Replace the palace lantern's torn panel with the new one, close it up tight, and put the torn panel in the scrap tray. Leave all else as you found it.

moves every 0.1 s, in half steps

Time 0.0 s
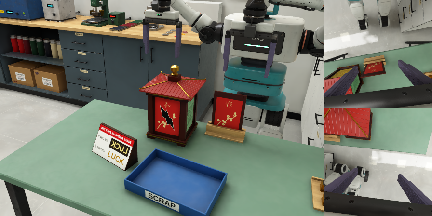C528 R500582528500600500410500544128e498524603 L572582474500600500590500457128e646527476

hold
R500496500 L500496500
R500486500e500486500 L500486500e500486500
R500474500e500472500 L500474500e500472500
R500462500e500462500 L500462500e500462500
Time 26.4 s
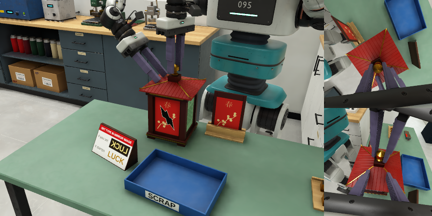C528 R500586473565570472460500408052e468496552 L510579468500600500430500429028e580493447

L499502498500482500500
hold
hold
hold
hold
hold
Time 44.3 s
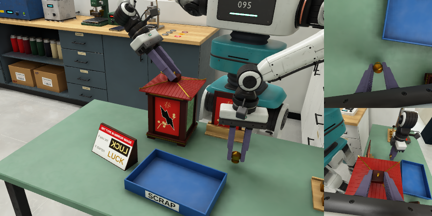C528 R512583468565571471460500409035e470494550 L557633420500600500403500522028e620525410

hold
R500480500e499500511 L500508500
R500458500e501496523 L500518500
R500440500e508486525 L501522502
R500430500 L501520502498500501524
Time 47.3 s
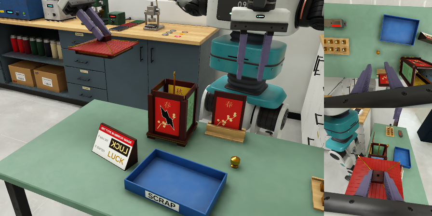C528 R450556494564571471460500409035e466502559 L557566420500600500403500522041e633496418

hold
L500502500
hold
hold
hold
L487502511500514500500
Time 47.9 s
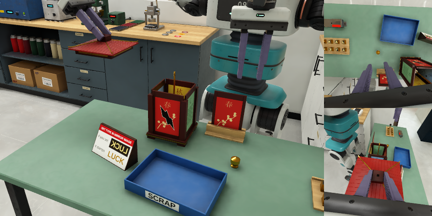C528 R450556493564571471460500409035e466502559 L557566420500600500403500523038e632495418

L469506521500530500497
L450510533500546500500
L436514544500560500500
L428516549500570500497
L426516550501572502496
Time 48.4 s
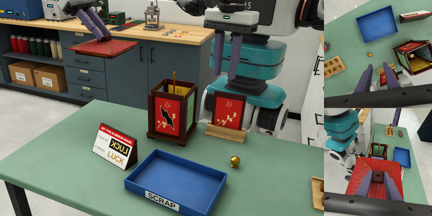C528 R450556494564571471460500409035e466502559 L541569431501600500428501569031e617498419

L424516552501574502500
L424516552501574502500
L423518553500574500500
R500498500499500498500 L423516553501574502500
L424516552501574502500e425522541
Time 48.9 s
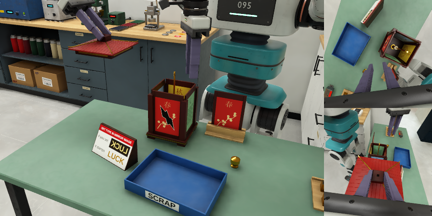C528 R450556493565570471459500409035e465502558 L520573445501600500490500599031e594504426

L426516550501574502497e428518549
L430520548501570502500e434524549
L436522544499562503500
L460528526499538503500
L484532509501514502500
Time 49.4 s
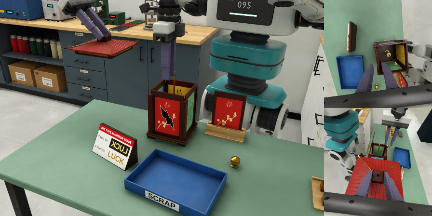C528 R450556494565570471460500409035e465502558 L504580455501600500540500592028e578511438

L497522499
hold
hold
hold
L502518499
L502536499
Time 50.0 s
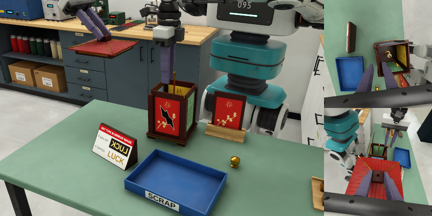C528 R450556493565570471460500409035e465502558 L504582455500600500540500592028e578513437

L502548499
L499548498
L499546498
L500538500
L500522500
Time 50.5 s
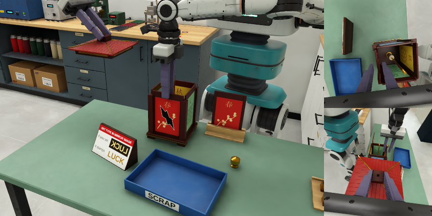C528 R450556493565570471460500409035e465502558 L504595454500600500540500592028e577519436

hold
hold
L500500500498502501472
hold
L500500500500500500500
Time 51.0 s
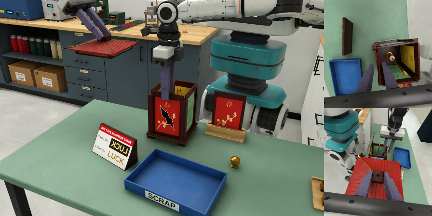C528 R450556493565570471460500409035e465502558 L504596454500600499540501591028e577519436

hold
hold
hold
hold
hold
L500480500
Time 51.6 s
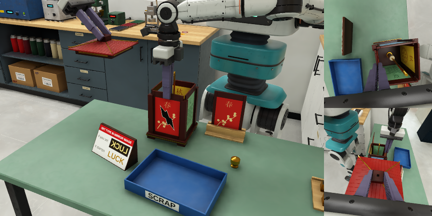C528 R450556493565570471460500409035e465502558 L505596454500600500540500592004e577519436

L500458500
L500434500
L501420502
L502412499
L502412499
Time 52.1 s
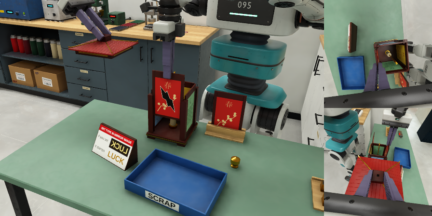C528 R450556493565570471460500409035e465502558 L505576454500600500540500592004e578511438

L501412502
L501412502
L500412500
L500418494501496502500
L500436468506478506500
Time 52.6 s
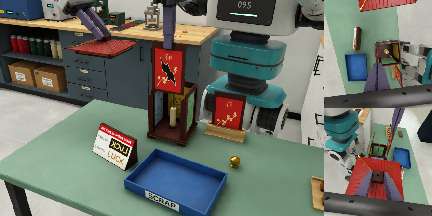C528 R450556494565570471460500409035e465502558 L505555454499600500539500592004e578501443

L502460441510460511500
L504492421516448516500
L504520417518444517500
L505536418521444514500
L502542423523444513500
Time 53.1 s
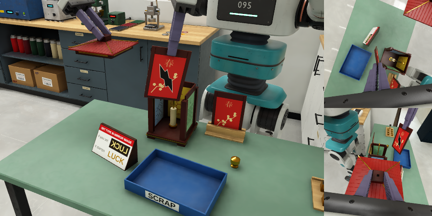C528 R450556493565570471460500409035e465502558 L506555432482598512489486598004e590504429

L502544423525444513500
L502546423525444511500
L503548425527444510500
L502552428528446510500
L502556430532448508500e537546471
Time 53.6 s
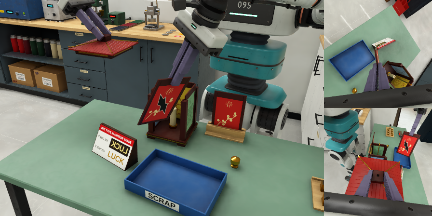C528 R450556493565570471460500409035e465502558 L507569412463590522445459573004e603516417

L502560434534448508500
L500564443530454507500
L502570453525464505500
L501570472516478503500
L500568487
